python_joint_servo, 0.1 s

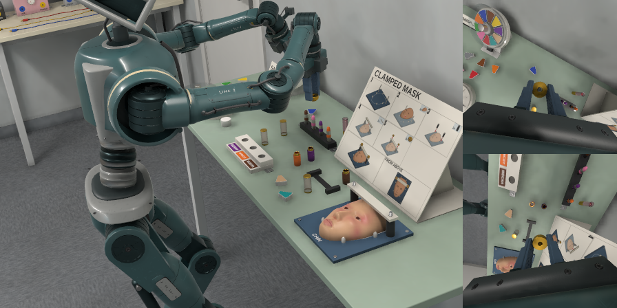R joints 82 -4 -67 58 -111 105 -70, 534 46 243, 3 -1 -100, 80 60 2, 27. L joints 67 50 -55 94 -131 92 58, 584 343 240, 45 23 -86, 43 -90 -1, 26. Torso joints 436. Base. Camera -39 -1639 1024, 16 87 -47, 97 -24 -11
right.servo_j([1.437, -0.075, -1.163, 1.004, -1.946, 1.835, -1.222])
right.gripper.move(0.027)
left.servo_j([1.165, 0.873, -0.965, 1.640, -2.288, 1.610, 1.011])
left.gripper.move(0.026)
torso.move(0.436)
base.move(0.000, 0.000, 0.000)

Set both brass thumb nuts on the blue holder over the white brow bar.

right.servo_j([1.436, -0.072, -1.163, 1.007, -1.945, 1.835, -1.221])
right.gripper.move(0.000)
left.servo_j([1.166, 0.872, -0.965, 1.641, -2.289, 1.612, 1.012])
left.gripper.move(0.000)
base.move(-0.002, -0.033, -0.009)
